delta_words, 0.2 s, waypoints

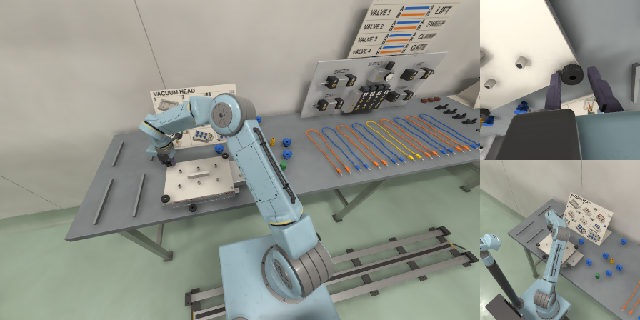R -303 545 465, 0 100 0, -99 0 12, 39. Base. Camera 625, 0 75 66, 100 0 0

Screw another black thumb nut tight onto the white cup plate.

R left 2 away 2 ccw 6 close 18 B500500500
